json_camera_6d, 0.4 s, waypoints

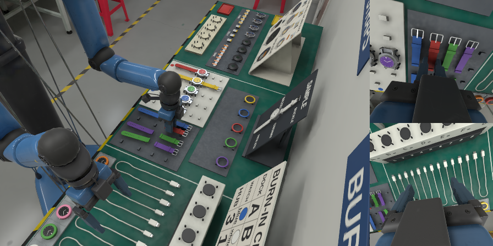R -177 210 683, 31 73 60, -50 67 -55, 94. L -53 14 1055, -2 63 78, -42 70 -58, 19. Camera 858, 2 -63 -78
{"right": {"position": [-0.177, 0.210, 0.683], "rotation": [0.810, 0.127, -0.573, -0.497, 0.667, -0.555], "gripper": 0.094}, "left": {"position": [-0.053, 0.014, 1.055], "rotation": [0.909, 0.337, -0.244, -0.416, 0.700, -0.580], "gripper": 0.019}}

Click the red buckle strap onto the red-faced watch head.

{"right": {"position": [-0.177, 0.210, 0.683], "rotation": [0.810, 0.127, -0.573, -0.497, 0.667, -0.555], "gripper": 0.094}, "left": {"position": [0.022, -0.098, 1.123], "rotation": [0.909, 0.338, -0.244, -0.416, 0.700, -0.580], "gripper": 0.000}}
